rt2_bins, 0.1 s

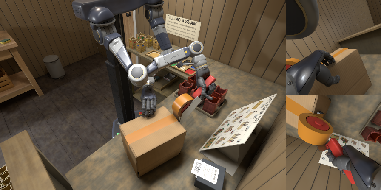R 666 -97 350, 88 -45 -14, -9 13 -99, 0, tips 50 73 96, 24 57 125, 6 30 79, -8 26 77, -19 28 74. L 416 -302 230, 26 -54 -80, -64 53 -56, 49, tips 14 -16 124, 21 -78 125, 4 -81 125, -13 -80 122, -27 -81 109. Base. Camera 790 -709 862, -50 54 -67, 76 65 -3

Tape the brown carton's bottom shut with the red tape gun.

0 125 120 135 141 123 128 255 129 129 127 128 128 128 128 128 128 128 128 128 128 128 128 128 128 128 128 128 128 166 128 128 128 128 128 128 128 129 128 128 128 128 128 128 128 128 128 128
